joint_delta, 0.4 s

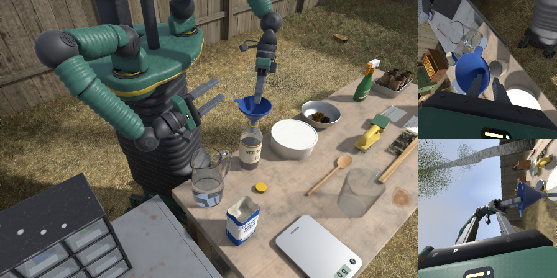R joints 82 65 41 117 53 77 -74, 430 -230 379, 44 86 25, 24 15 -96, 50. L joints -15 36 5 98 -141 -39 -1, 520 -76 271, 8 -48 -87, -16 86 -49, 30. Torso joints 857. Base. Camera 740 -891 851, -34 65 -68, 90 44 -2

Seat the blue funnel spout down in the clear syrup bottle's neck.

R501499500501500500499500 L517428482529488446504500 B500500500
